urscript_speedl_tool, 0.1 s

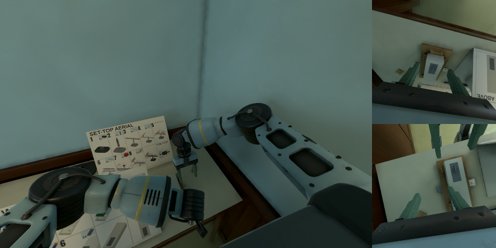R 11 566 362, 15 93 -34, -93 1 -38, 68. L -17 576 243, -16 91 39, -93 -1 -37, 68. Base. Camera 668, 0 56 83, 100 0 0

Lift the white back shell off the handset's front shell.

speedl(in_tool([0.000, 0.000, 0.000, 0.00, 0.00, 0.00]), a=5) # right
rq_move(97) # right
speedl(in_tool([0.000, 0.000, 0.000, 0.00, 0.00, 0.00]), a=5) # left
rq_move(96) # left
set_base([0.015, -0.014, 0.01])
